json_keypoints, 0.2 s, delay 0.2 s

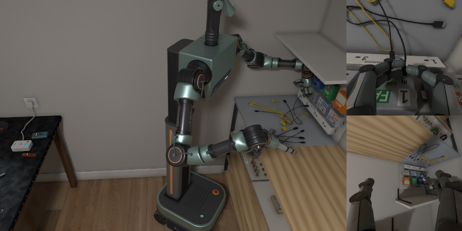R 477 -176 312, 30 76 -58, -93 36 0, 126, tips 0 -75 146, 12 74 147, -12 74 147. L 498 633 115, 18 13 -98, -57 82 0, 4, tips 0 12 130, 12 -6 131, -12 -11 131. Base. Camera 537 -1135 1096, -42 68 -60, 85 52 0
{"right": {"points": [441.1, -267.8, 380.8, 544.7, -202.7, 311.8, 408.4, -150.1, 311.5], "thumb": [0.0, -74.9, 145.6], "index": [11.5, 73.7, 146.7], "middle": [-11.5, 73.7, 146.7]}, "left": {"points": [476.7, 617.3, 231.8, 491.4, 642.1, 114.8, 504.9, 622.9, 114.7], "thumb": [0.0, 12.1, 129.8], "index": [11.5, -6.3, 131.5], "middle": [-11.5, -10.7, 131.3]}, "base": [0.0, 0.0, 0.000]}

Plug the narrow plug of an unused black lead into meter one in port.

{"right": {"points": [440.9, -268.3, 380.9, 544.5, -203.2, 311.9, 408.2, -150.6, 311.5], "index": [11.5, 73.6, 146.8], "middle": [-11.5, 73.6, 146.8]}, "left": {"points": [480.5, 620.1, 231.6, 497.0, 644.1, 114.8, 508.5, 627.7, 114.7], "thumb": [0.0, -8.9, 113.8], "index": [11.5, 11.7, 118.5], "middle": [-11.5, 7.3, 119.3]}, "base": [0.0, -0.1, 0.000]}
